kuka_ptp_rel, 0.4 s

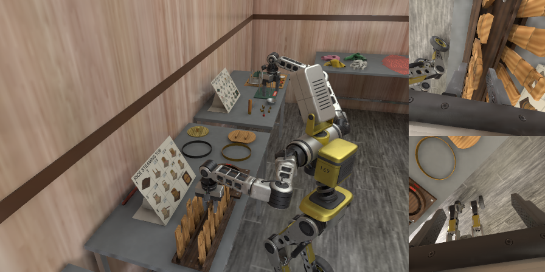R joints 135 23 -123 52 -51 106 -158, 516 -232 402, 0 0 -100, 0 -100 0, 110. L joints 74 126 -70 107 -79 94 -77, 165 576 194, -1 0 -100, 86 50 0, 34. Torso joints 388. Base. Camera -597 1200 1117, 68 -54 -50, -64 -77 -4

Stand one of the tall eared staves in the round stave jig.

R: PTP_REL {A1 0.00, A2 -0.06, A3 0.01, A4 -0.05, A5 0.01, A6 0.03, A7 0.01}
L: PTP_REL {A1 -0.02, A2 -0.06, A3 -0.86, A4 0.03, A5 -0.29, A6 -0.67, A7 -0.02}
L: GRIP(0.0)
